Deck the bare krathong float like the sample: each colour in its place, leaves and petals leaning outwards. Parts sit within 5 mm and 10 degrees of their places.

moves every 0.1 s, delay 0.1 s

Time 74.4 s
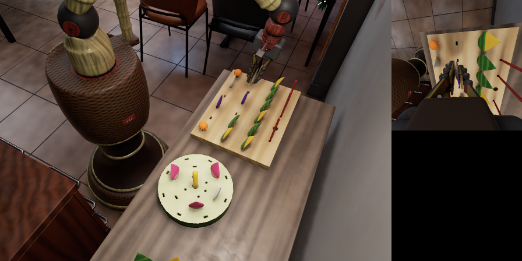C553 R551671445486599508586516451011e472545454

R474477457500517500500
R466486448500522500500
R461495444500527501500
R461497444500530500500
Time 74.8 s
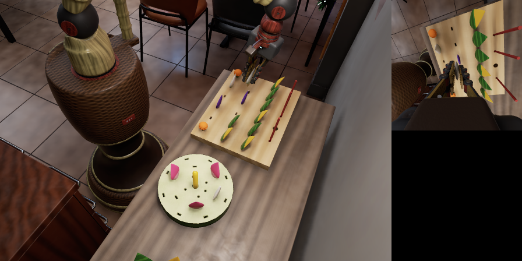C553 R542661430488599511574516434011e462539447

R461499445500533500500
R461498444499534500500
R461498444499536501500
R461498444499537501500
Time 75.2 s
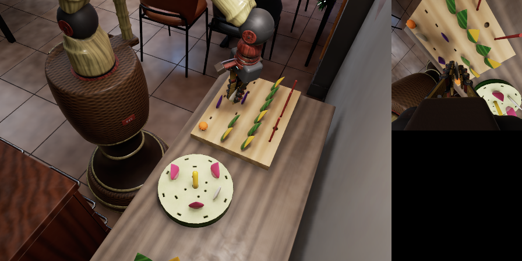C553 R527660407495599515538516409011e452535438

R461499444500537501500
R461498444500537500500
R461498443499537500500
R461498443499536501500
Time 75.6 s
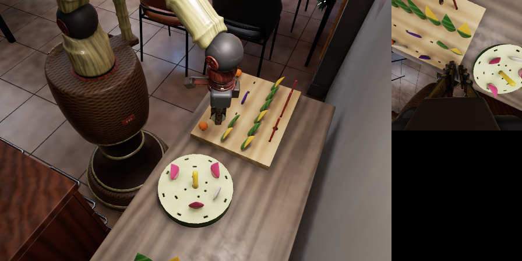C553 R512660385502599517488517402011e443533429

R462498444499534501500
R462499444499533501500
R462502444499530501500
R462508445499527501500
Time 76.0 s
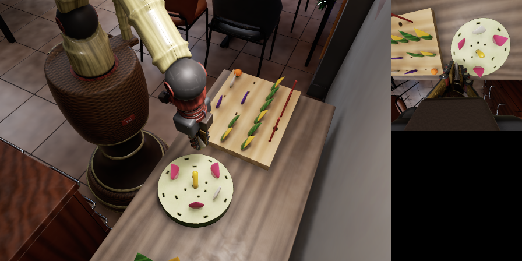C553 R497660362510599514444517419011e435533421

R466518450499523500500
R472526458499518500500
R480532472499512501500
R489532483499507501500
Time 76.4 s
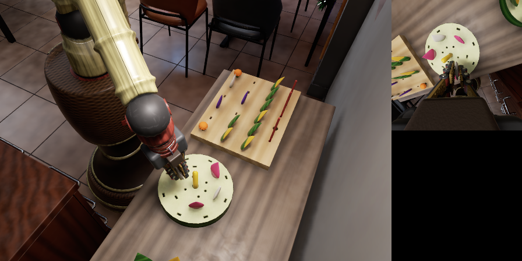C553 R483667342513599510420517442011e431538410

R495527493
R499519499499501500500
R500510501
R500505501
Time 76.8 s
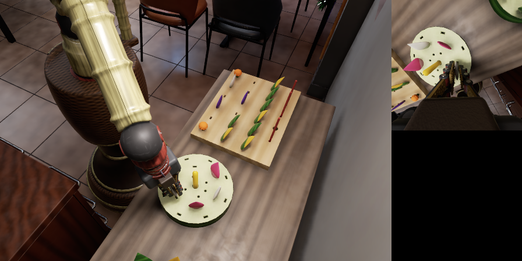C553 R480678337513599509416516448011e432544404

R500501501499500500500
hold
hold
hold
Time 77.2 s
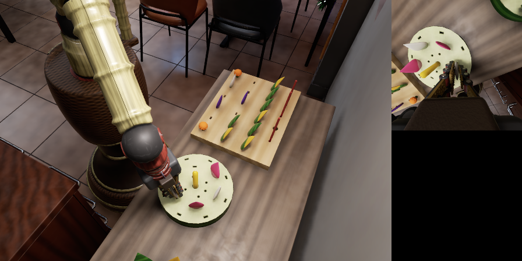C553 R480680337513599508416516448011e432544403

hold
hold
R500498501
R501499501
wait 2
R499498501
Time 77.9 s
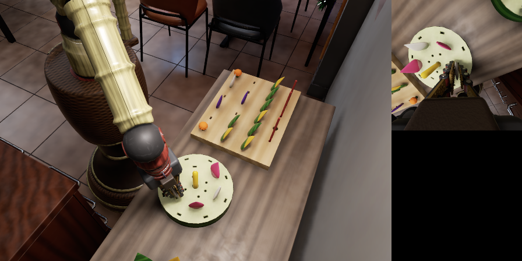C553 R481680337513599508416516448011e433544403

hold
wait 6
R500500501500500499500
R500502502
R499504502
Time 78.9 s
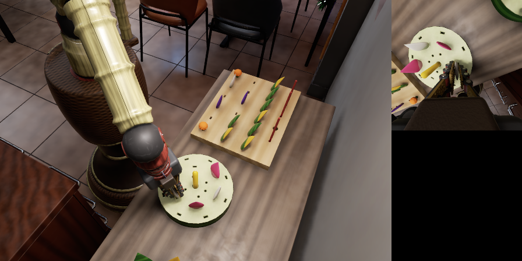C553 R481681337514599508416516448011e433544403

R499505501
R499505501
R500505501
R500505501
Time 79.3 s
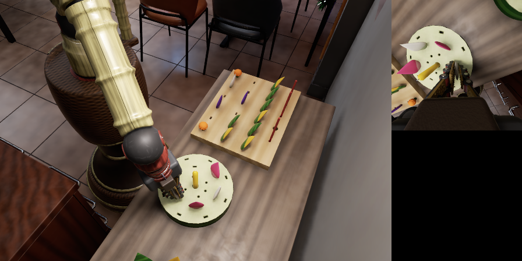C553 R481683337514599508416516448011e433545402

R499505501
R499504501
R499504501
R500503501
